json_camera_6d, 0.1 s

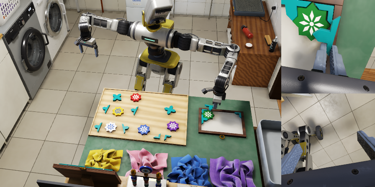R -352 -279 1972, 3 69 72, -91 -28 31, 110. L 460 77 1771, 3 69 73, 26 -71 66, 9. Base. Camera 1413, -3 -69 -72
{"right": {"position": [-0.352, -0.279, 1.972], "rotation": [-0.423, 0.664, -0.616, -0.905, -0.285, 0.315], "gripper": 0.110}, "left": {"position": [0.460, 0.077, 1.771], "rotation": [-0.966, -0.166, 0.196, 0.255, -0.706, 0.660], "gripper": 0.009}, "base": [0.000, 0.000, 0.000]}

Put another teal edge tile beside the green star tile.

{"right": {"position": [-0.353, -0.279, 1.972], "rotation": [-0.423, 0.665, -0.616, -0.906, -0.285, 0.314], "gripper": 0.110}, "left": {"position": [0.481, 0.089, 1.775], "rotation": [-0.985, -0.101, 0.140, 0.170, -0.712, 0.681], "gripper": 0.000}, "base": [0.000, 0.000, 0.000]}
